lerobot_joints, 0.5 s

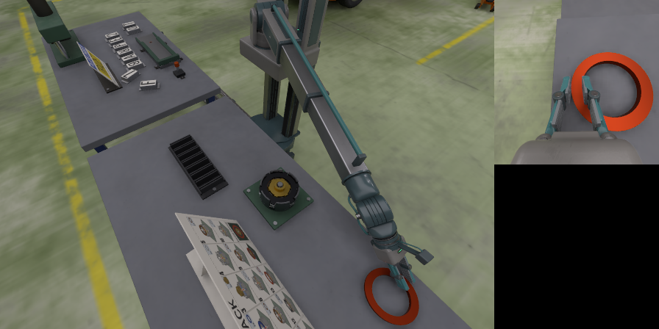R joints -67 85 289 289 28 -41 143, 447 1129 19, -1 77 -64, 100 1 0, 19. Torso joints 599. Base. Camera 862 976 735, -33 -49 -81, -82 58 -2
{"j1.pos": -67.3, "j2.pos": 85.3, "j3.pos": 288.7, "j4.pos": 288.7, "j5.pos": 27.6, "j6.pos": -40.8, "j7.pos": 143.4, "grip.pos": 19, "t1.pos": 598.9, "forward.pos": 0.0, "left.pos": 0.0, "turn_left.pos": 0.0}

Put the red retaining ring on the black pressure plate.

{"j1.pos": -66.7, "j2.pos": 87.7, "j3.pos": 275.4, "j4.pos": 275.4, "j5.pos": 26.0, "j6.pos": -42.8, "j7.pos": 145.6, "grip.pos": 0, "t1.pos": 598.9, "forward.pos": 0.0, "left.pos": -0.1, "turn_left.pos": 0.0}
